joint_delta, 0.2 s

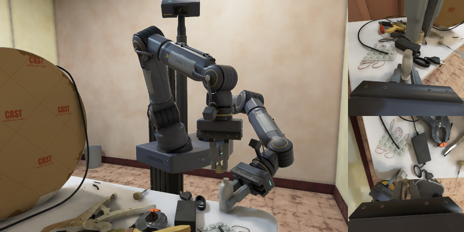R joints 28 26 18 87 -30 66 -116, 481 -374 123, 0 0 -100, -90 -44 0, 19. L joints -34 93 -2 33 56 58 77, 497 -364 28, -26 -85 -45, -96 29 0, 22. Torso joints 401. Camera 844 -870 326, -73 67 -12, 68 73 -2

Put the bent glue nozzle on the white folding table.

R546449496557517476462495 L500500500500500500500495
